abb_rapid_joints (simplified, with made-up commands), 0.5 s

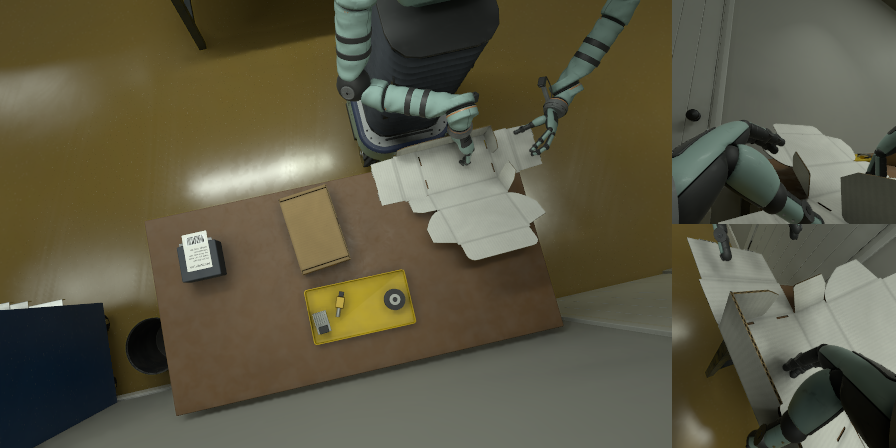R joints 31 13 -47 102 47 -107 69, 393 -3 745, -22 -10 -97, 89 38 -24, 77, tips 13 -3 104, 18 86 105, 3 87 105. L joints 19 57 -57 93 33 43 36, 432 181 788, 30 -87 -39, -81 -1 -59, 81, tips 12 8 104, 18 -87 105, 3 -88 105. Torso joints 235. Base. Camera 706 -438 1975, -13 3 -99, 22 97 0
T_ROB_R: MoveAbsJ [31.4,13.1,-46.6,102.5,47.0,-106.9,68.9], v10, fine, tool0;
T_ROB_R: g_MoveTo 76.7;
T_ROB_R: Set_thumb [13.3,-2.9,103.9];
T_ROB_R: Set_index [17.8,86.2,105.1];
T_ROB_R: Set_middle [3.5,86.6,104.8];
T_ROB_L: MoveAbsJ [18.7,56.8,-56.6,92.5,33.2,43.0,35.9], v10, fine, tool0;
T_ROB_L: g_MoveTo 80.6;
T_ROB_L: Set_thumb [12.4,8.3,103.9];
T_ROB_L: Set_index [18.3,-87.4,104.8];
T_ROB_L: Set_middle [3.2,-87.6,105.5];
Set_torso [235.0];
Set_base [0.0,0.0,0.0];

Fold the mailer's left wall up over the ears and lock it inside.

T_ROB_R: MoveAbsJ [31.5,13.0,-46.6,100.3,47.8,-105.6,67.8], v20, fine, tool0;
T_ROB_R: g_MoveTo 75.9;
T_ROB_R: Set_thumb [12.1,-2.3,103.9];
T_ROB_R: Set_middle [4.4,85.7,106.0];
T_ROB_L: MoveAbsJ [11.2,56.4,-57.4,82.1,31.8,65.0,40.2], v200, fine, tool0;
T_ROB_L: Set_thumb [12.4,8.5,104.4];
T_ROB_L: Set_index [18.2,-87.3,104.8];
T_ROB_L: Set_middle [3.3,-87.8,105.5];
Set_base [0.0,-0.1,0.0];
